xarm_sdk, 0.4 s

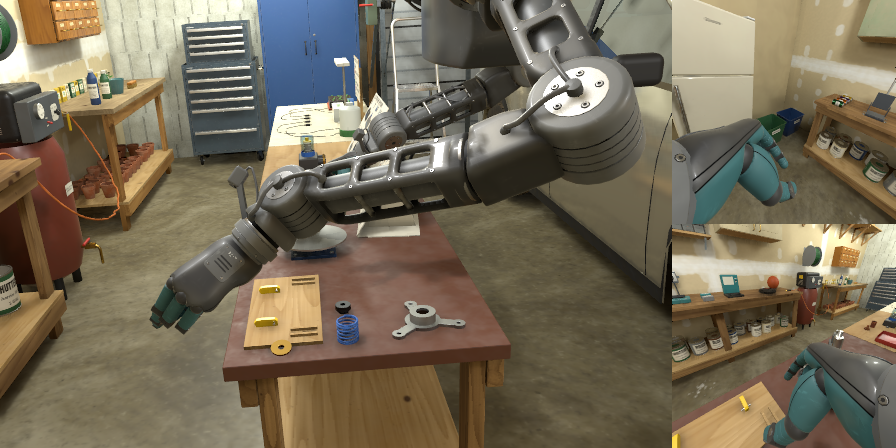R 269 -321 233, 42 30 -86, 57 -82 0, 47, tips 15 5 124, 15 89 125, 7 44 74, -10 40 66. L 510 396 325, 57 -35 -74, -52 -85 0, 11, tips 15 -28 124, 15 -65 126, 6 -43 74, -10 -41 66. Base. Camera 322 1141 704, -5 -94 -34, -100 7 -6
right.set_servo_cartesian([269.3, -320.9, 232.8, -179.7, -30.9, 34.6])
right.set_gripper_position(414)
right.move_thumb(15.2, 4.6, 124.3)
right.move_index(15.2, 89.0, 125.3)
right.move_middle(6.6, 43.6, 73.7)
right.move_ring(-9.9, 40.4, 65.8)
left.set_servo_cartesian([510.2, 396.1, 324.7, -179.7, -42.0, -31.8])
left.set_gripper_position(99)
left.move_thumb(14.8, -28.2, 124.1)
left.move_index(15.5, -65.3, 125.6)
left.move_middle(5.8, -43.4, 74.0)
left.move_ring(-9.9, -40.7, 66.3)
base.move(0.0, 0.0, 0.0)

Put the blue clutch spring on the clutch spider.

right.set_servo_cartesian([257.1, -234.5, 179.7, -179.2, -33.8, 49.2])
right.set_gripper_position(415)
right.move_index(15.1, 89.3, 125.3)
right.move_middle(6.6, 43.7, 73.8)
right.move_ring(-9.9, 40.4, 65.7)
left.set_servo_cartesian([509.8, 395.5, 324.5, -179.7, -42.0, -31.8])
left.set_gripper_position(97)
left.move_thumb(14.6, -28.3, 124.1)
left.move_index(16.0, -65.7, 125.6)
left.move_middle(6.2, -43.5, 73.9)
